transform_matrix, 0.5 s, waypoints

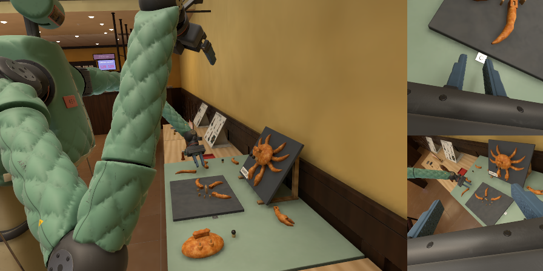R 586 -228 1521, 36 82 -45, 79 -52 -32, 110. L 635 455 934, 19 -67 -72, -96 -28 0, 27. Camera 527 -972 1469, 9 97 -24, 99 -11 -6
right matrix: 0.500 0.789 0.358 0.586 0.241 -0.524 0.817 -0.228 0.832 -0.322 -0.452 1.521; gripper: 0.110
left matrix: 0.203 -0.960 0.194 0.635 -0.686 -0.281 -0.671 0.455 0.699 0.003 -0.715 0.934; gripper: 0.027

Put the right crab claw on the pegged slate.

right matrix: 0.499 0.789 0.358 0.586 0.240 -0.523 0.818 -0.229 0.833 -0.323 -0.450 1.520
left matrix: 0.192 -0.965 0.180 0.668 -0.703 -0.263 -0.661 0.630 0.685 0.000 -0.729 0.936
